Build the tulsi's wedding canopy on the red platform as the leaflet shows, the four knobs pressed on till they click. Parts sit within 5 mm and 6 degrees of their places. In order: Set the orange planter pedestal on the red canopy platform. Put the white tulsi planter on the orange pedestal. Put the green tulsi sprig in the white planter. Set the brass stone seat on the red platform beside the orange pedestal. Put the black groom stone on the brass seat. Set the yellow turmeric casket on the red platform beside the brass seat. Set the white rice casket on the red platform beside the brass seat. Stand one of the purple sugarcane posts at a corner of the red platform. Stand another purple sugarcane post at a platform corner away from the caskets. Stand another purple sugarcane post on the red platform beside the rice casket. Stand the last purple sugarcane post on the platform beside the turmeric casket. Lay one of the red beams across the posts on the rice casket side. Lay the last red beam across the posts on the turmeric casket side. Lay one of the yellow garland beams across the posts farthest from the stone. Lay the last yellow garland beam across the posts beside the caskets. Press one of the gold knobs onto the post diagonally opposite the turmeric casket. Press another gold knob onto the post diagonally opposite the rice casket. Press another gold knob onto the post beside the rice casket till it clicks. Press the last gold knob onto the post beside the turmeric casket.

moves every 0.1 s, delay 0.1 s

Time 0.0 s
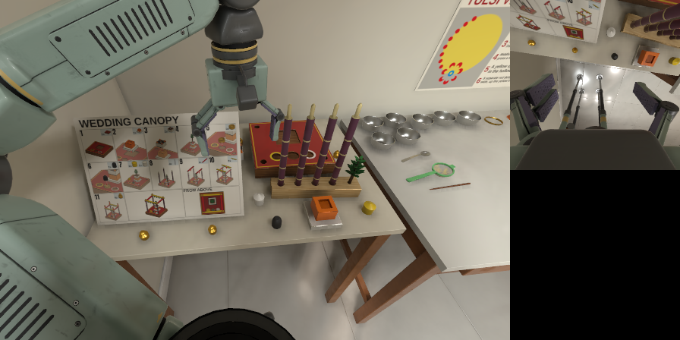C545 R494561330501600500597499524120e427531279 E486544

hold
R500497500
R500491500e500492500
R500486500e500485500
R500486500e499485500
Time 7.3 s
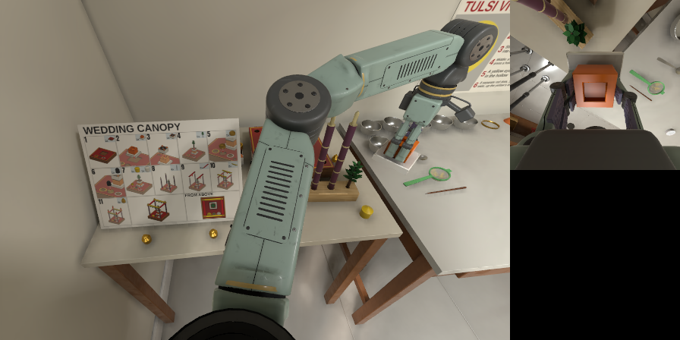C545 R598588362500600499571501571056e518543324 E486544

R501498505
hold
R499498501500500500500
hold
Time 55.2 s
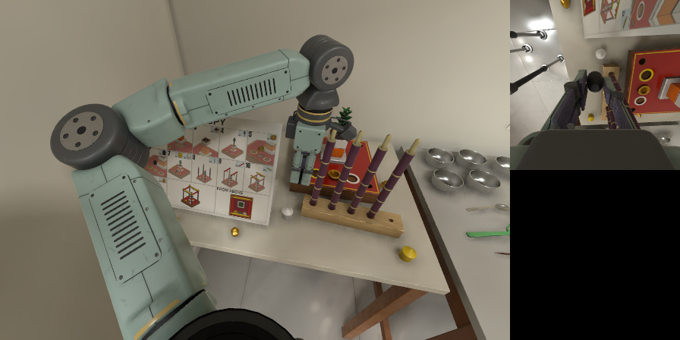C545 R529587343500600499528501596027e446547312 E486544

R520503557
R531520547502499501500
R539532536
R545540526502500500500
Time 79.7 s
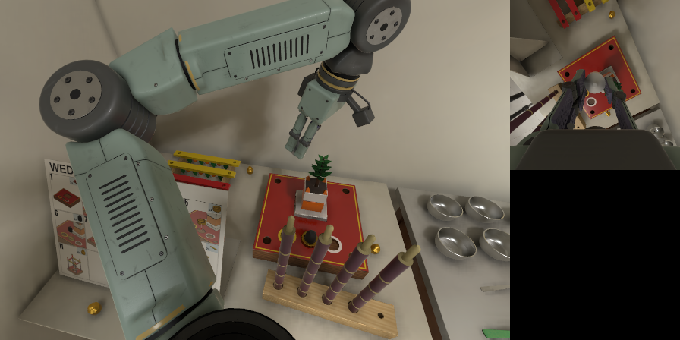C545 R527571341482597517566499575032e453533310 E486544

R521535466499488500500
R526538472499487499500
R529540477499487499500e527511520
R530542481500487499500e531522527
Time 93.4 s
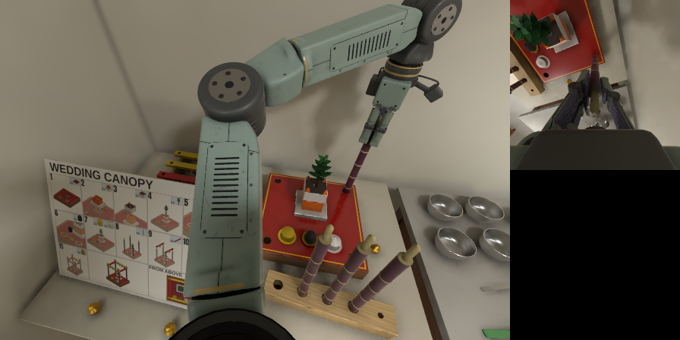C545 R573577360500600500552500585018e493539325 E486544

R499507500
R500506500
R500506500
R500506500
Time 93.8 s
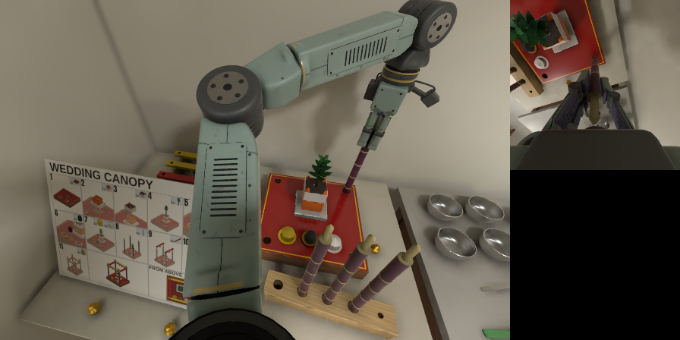C545 R573580360500600500552500586018e492540326 E486544

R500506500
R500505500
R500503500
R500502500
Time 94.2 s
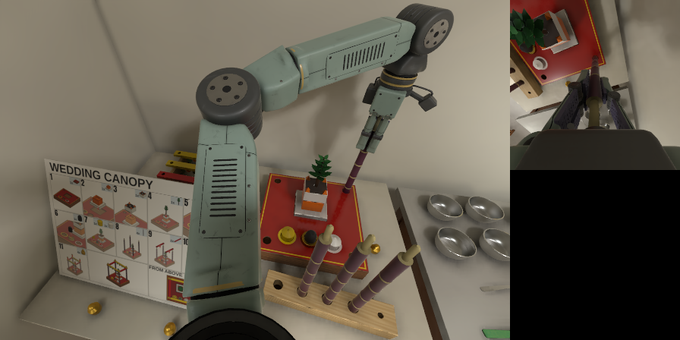C545 R573582360500600500552500586018e492541326 E486544

hold
hold
R501501500
R501500500500500500518
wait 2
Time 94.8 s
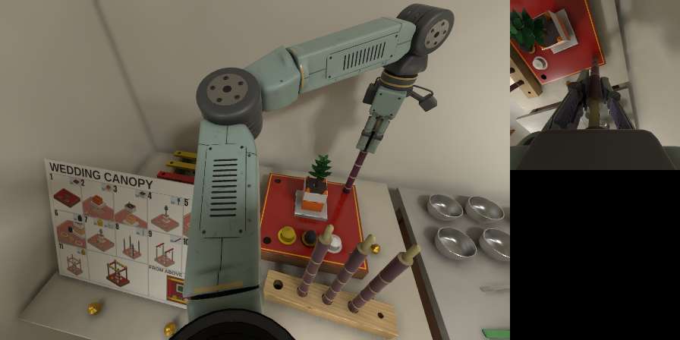C545 R573582360500600500552500586022e492541326 E486544

hold
hold
hold
R500499500
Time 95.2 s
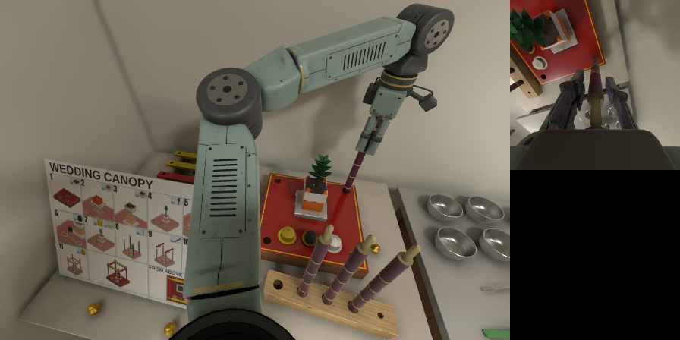C545 R573582360500600500552500586036e492541326 E486544

R502493498
R505487495
R511484486
R516483477499500500504
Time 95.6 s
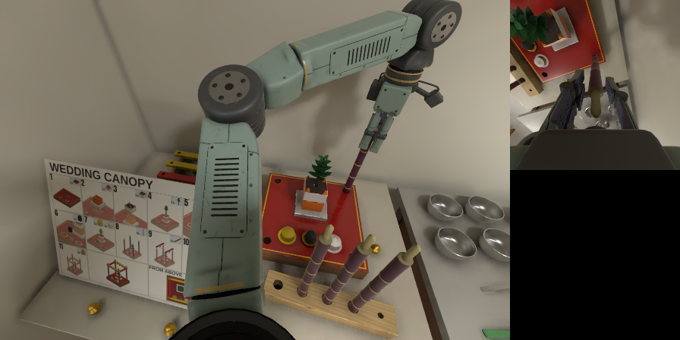C545 R575578358500600500552500586036e493540326 E486544

R519481466
R518478458500500500500
R509476450
R497477445
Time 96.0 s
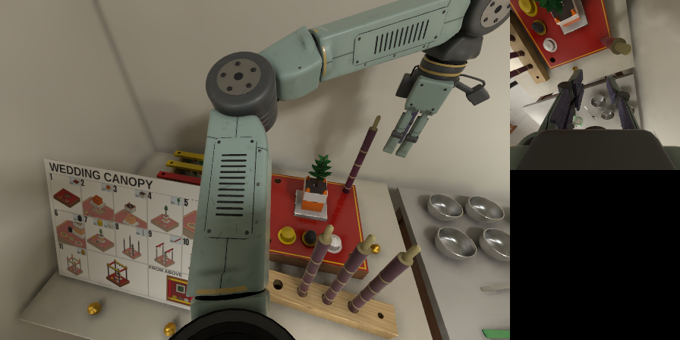C545 R582569340500600500552500585040e497533322 E486544

R483478445e480487492
R473479448e476497497
R465481453e471499497
R460482455
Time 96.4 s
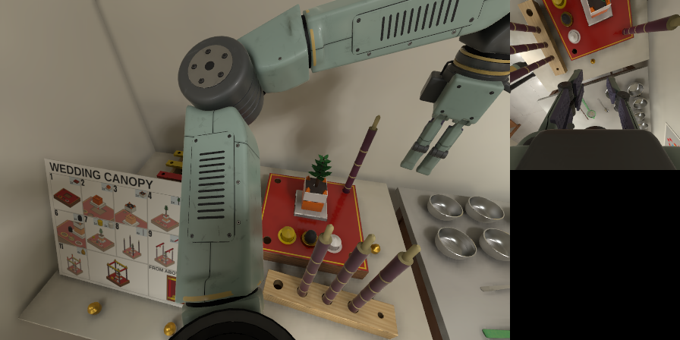C545 R575561321500600501552499585040e491529320 E486544

R456482457
R454483460
R451485461
R451488463
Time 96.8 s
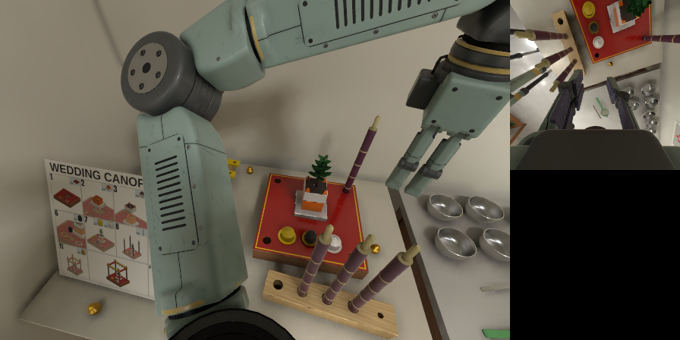C545 R556554303501600501552499585040e475527316 E486544

R451493465
R455498470e462504484
R463507476e466506485
R471513482
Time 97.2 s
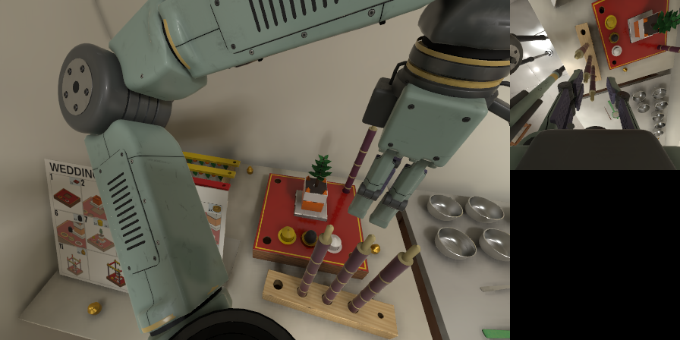C545 R537551290501600501552499586040e459528310 E486544

R482514491
R491512497
R497508499
R499504500
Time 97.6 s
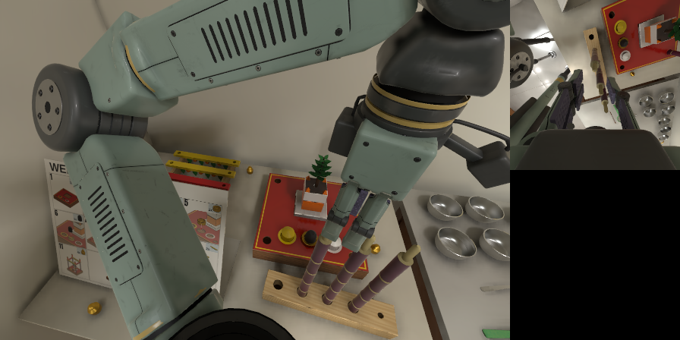C545 R531557286500600500552500585040e451532308 E486544

hold
R500501501
hold
hold
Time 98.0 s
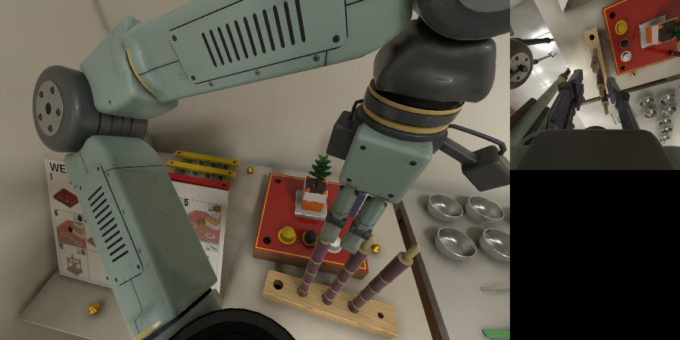C545 R531558286500600500552500586040e451533308 E486544

R499510501
R497520502
R496525502
R497525502
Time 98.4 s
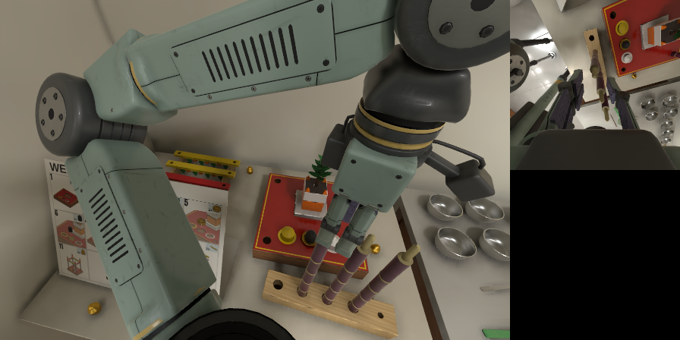C545 R530563287500600500552500586040e450535308 E486544

R498523502
R498522502
R497521501
R497520501
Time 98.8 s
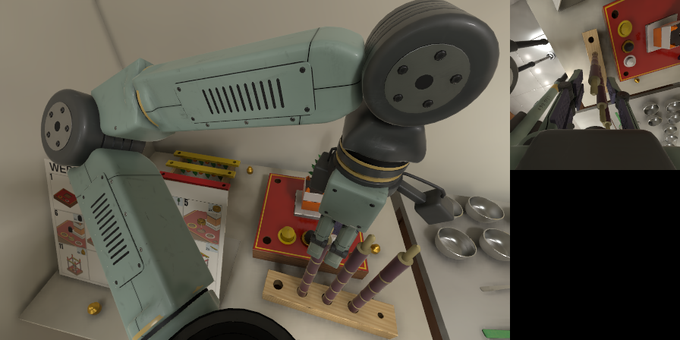C545 R529573287500600500552500586040e447540310 E486544

R498518501
R499516501
R499514501
R499512501
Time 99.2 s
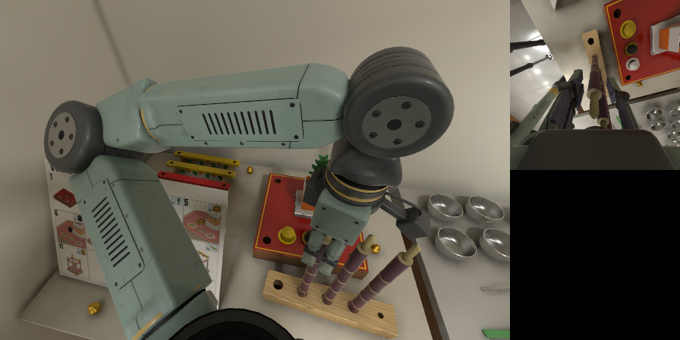C545 R528581288500600500552500586040e445546310 E486544

R499507500
hold
hold
R500500500501500500471
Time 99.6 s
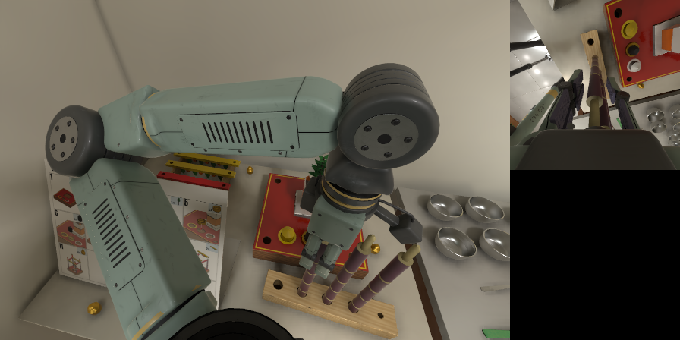C545 R528582288500600500552500586040e444547310 E486544

hold
hold
hold
hold
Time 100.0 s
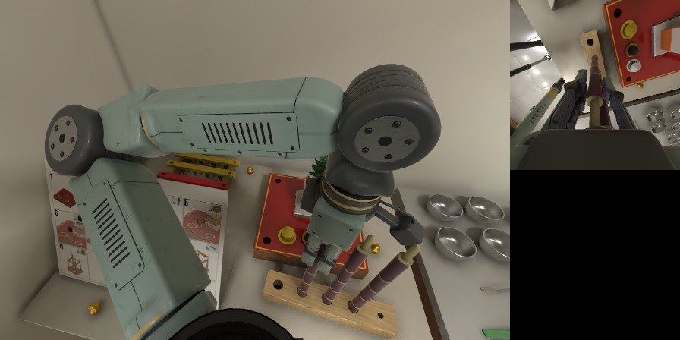C545 R528583288500600500552500586023e444546310 E486544

hold
hold
R500500500499500500492
hold
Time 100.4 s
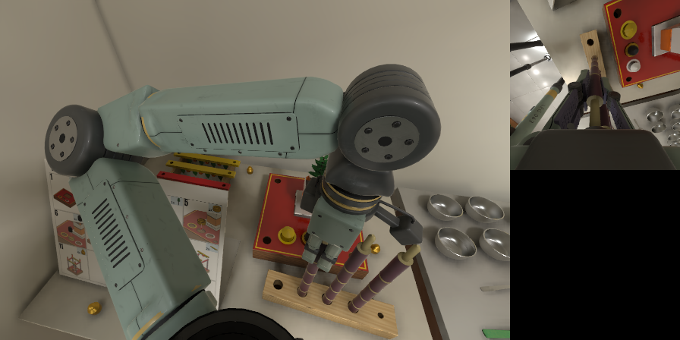C545 R528583288500600500552499586018e444546310 E486544

hold
hold
hold
R500493500
R500487500
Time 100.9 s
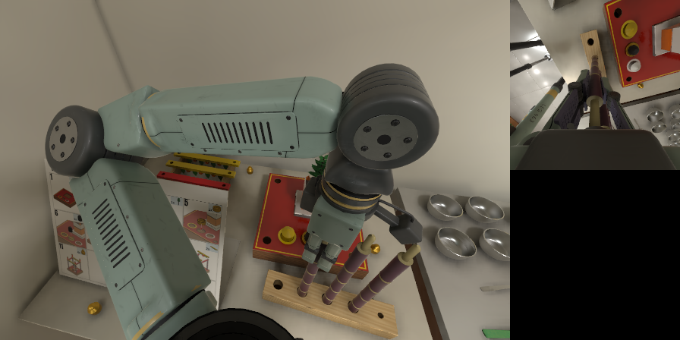C545 R528582288500600500552500586018e444547310 E486544

R500483500
R500482500
R500478501
R499474504
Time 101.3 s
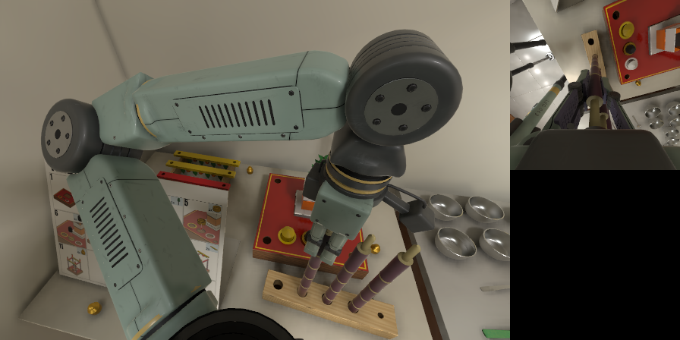C545 R528575288500600500552500586018e445544310 E486544

R495470514e499490494
R490470526500499500500e490486484
R485474539500496501500e484485478
R483480549501494501500e484486477
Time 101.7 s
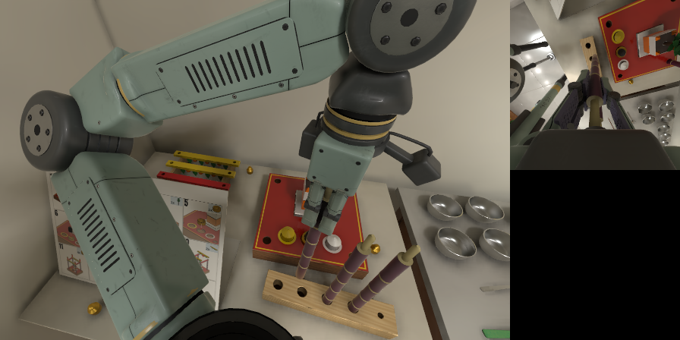C545 R525563295500600499551501586018e444539306 E486544

R483486555501491500500e490494486
R486490557501489500500e496499496
R490493558501488500500
R496495558501488501500
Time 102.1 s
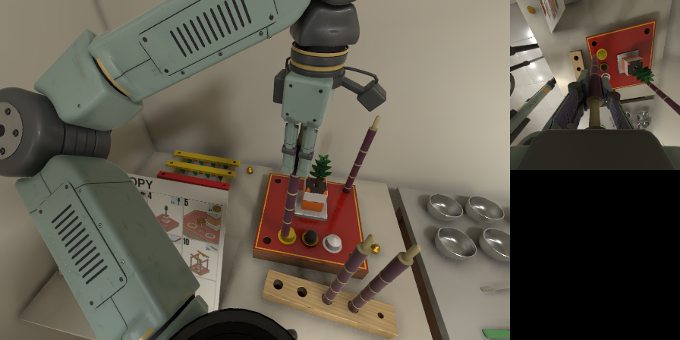C545 R519557318500600499539501592018e440536301 E486544

R501499558502487501500
R504502557502487500500
R505506557502487500500
R505509558501487500500
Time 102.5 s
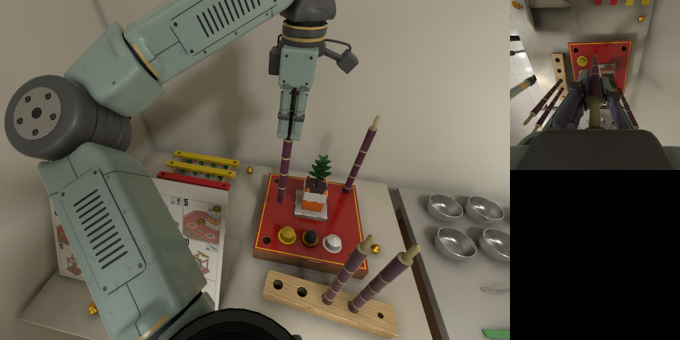C545 R519557342500600499522501598018e445535305 E486544

R504513555501489500500
R503515550501490500500
R503518542502492500500
R503519532502495500500
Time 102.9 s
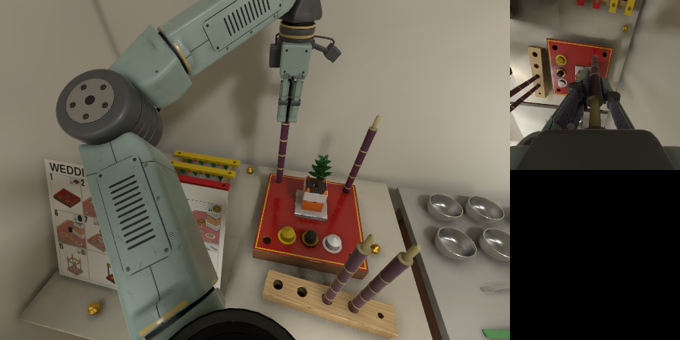C545 R520562364500600499506501600018e454536312 E486544

R502517520501497500500
R501513510
R501508503501499500500
R501505500
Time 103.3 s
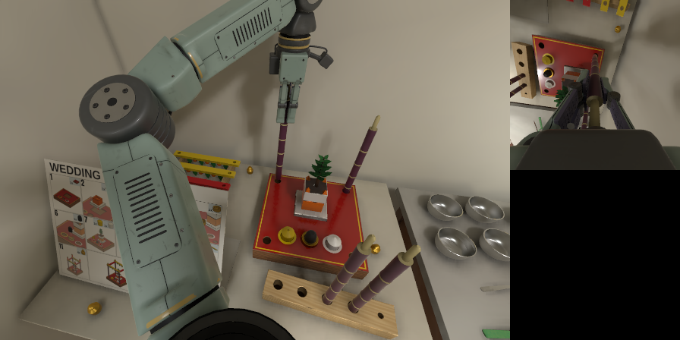C545 R520568371500600500502500600018e457539316 E486544

hold
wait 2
R500500500
R500502501
R500504501
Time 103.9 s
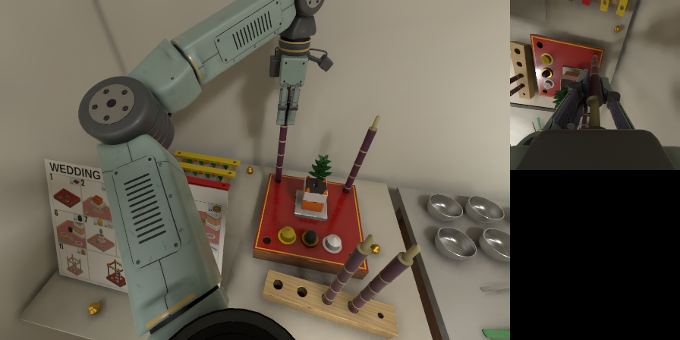C545 R520569371500600500502500600018e457540316 E486544

R500505501
R500504500
R500504500
R501505500
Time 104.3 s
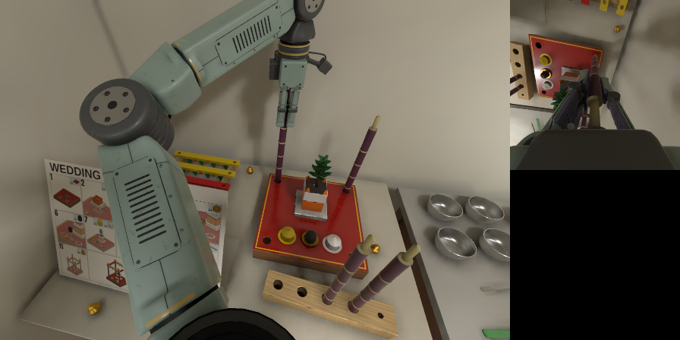C545 R520571371500600500502500600018e456541316 E486544

R501506500
R500506500
R499505500
R500506500
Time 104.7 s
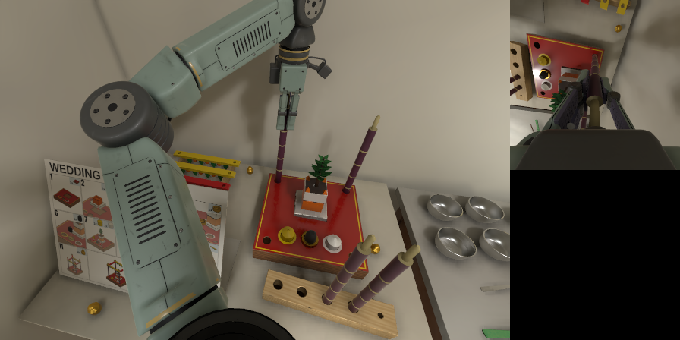C545 R521573371500600500502500600018e456542316 E486544

R500506500
R500506500
R500505500
R500506500
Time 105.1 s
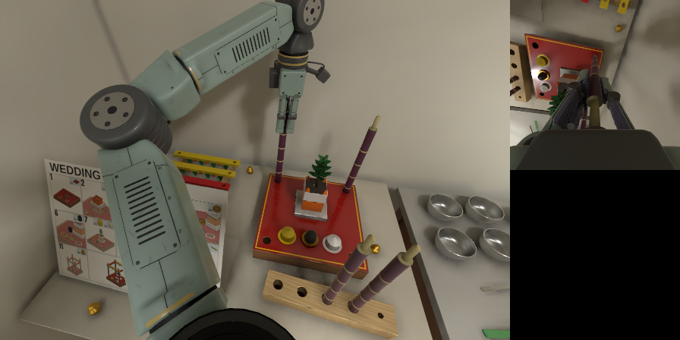C545 R521576371500600500502500600018e455543316 E486544

R500506500
R500506500
R500505500
R500505500
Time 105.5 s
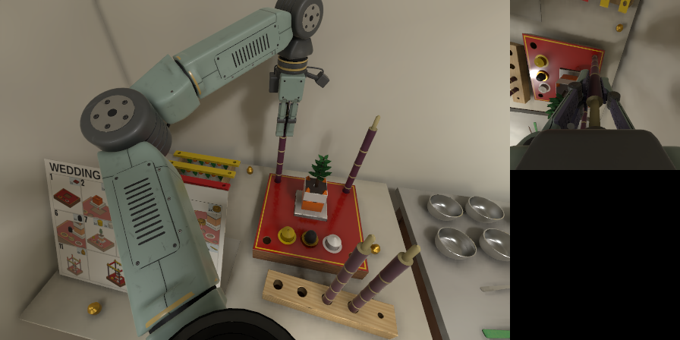C545 R521579371500600500502500600018e454544316 E486544

R500506500
R499506500
R499506500
R500505500
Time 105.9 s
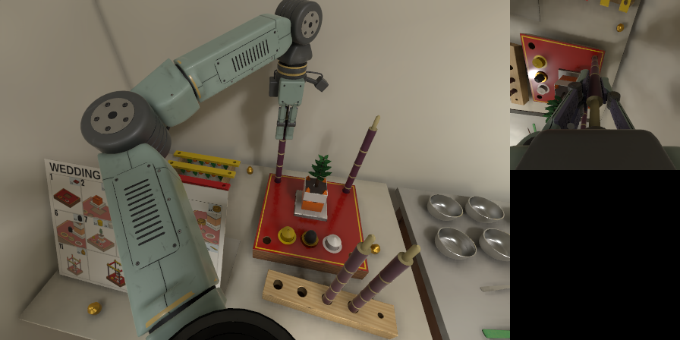C545 R521581371499600500502500600018e454546316 E486544

hold
R501503500
hold
hold
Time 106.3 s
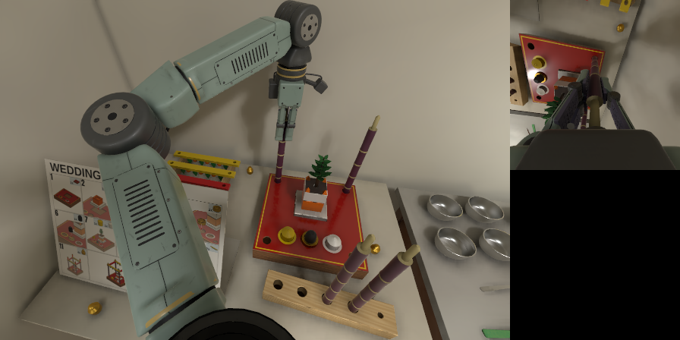C545 R521582371499600500502500600018e454546317 E486544

R500501500
R500500500499500499518
hold
hold
hold
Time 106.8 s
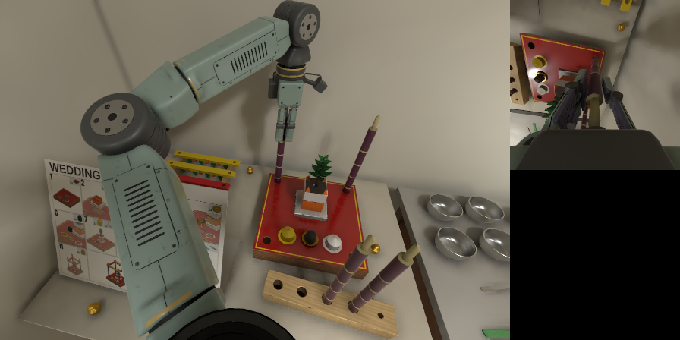C545 R521582371500600499502501600029e453546316 E486544

hold
hold
R501499500
R504494499
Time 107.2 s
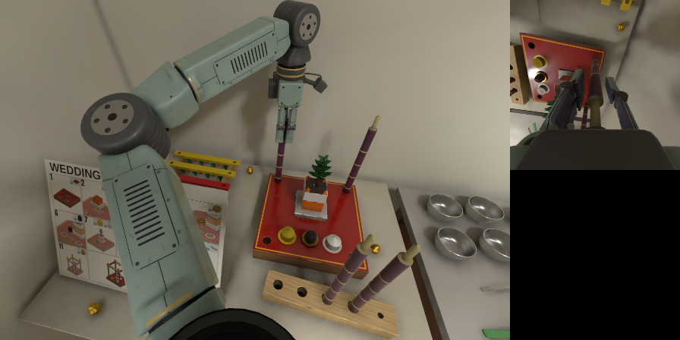C545 R521582371500600499502501600036e453546316 E486544

R508489497
R518486493
R528487488500500500504
R538485481
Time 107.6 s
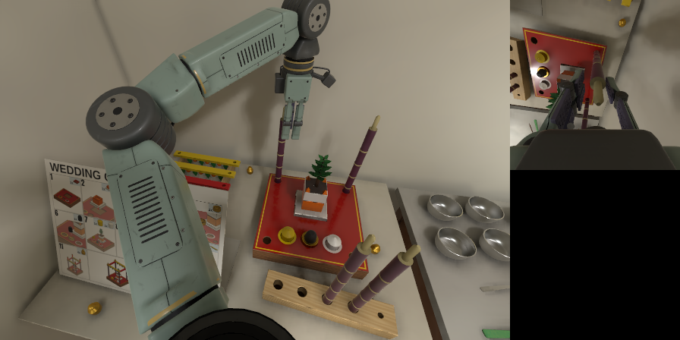C545 R526577369500600499502501600036e456544317 E486544

R542483474
R540478465
R531475457
R514473449500502500500
